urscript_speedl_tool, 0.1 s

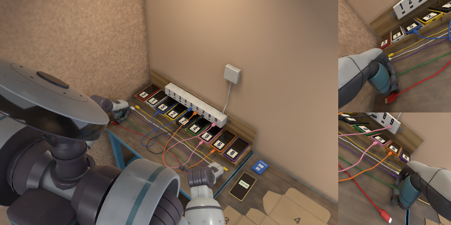R 184 1178 671, 4 100 4, 69 -5 72, 0, tips 24 44 133, 27 71 135, 9 54 90. L -270 1178 1074, 3 100 4, -51 5 -86, 0, tips 24 -47 133, 28 -66 135, 9 -54 89. Base. Camera 1177, -1 72 69, 100 1 0

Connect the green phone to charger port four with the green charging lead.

speedl(in_tool([0.006, -0.002, -0.007, 0.00, 0.00, 0.00]), a=5) # right
rq_move(255) # right
set_thumb([0.000, 0.000, 0.000]) # right
set_index([0.000, 0.000, 0.000]) # right
set_middle([0.000, 0.000, 0.000]) # right
speedl(in_tool([-0.005, 0.004, -0.007, 0.00, 0.00, 0.00]), a=5) # left
rq_move(254) # left
set_thumb([0.000, 0.000, 0.000]) # left
set_index([0.000, 0.000, 0.000]) # left
set_middle([0.000, 0.000, 0.000]) # left
set_base([0.000, 0.000, 0.00])
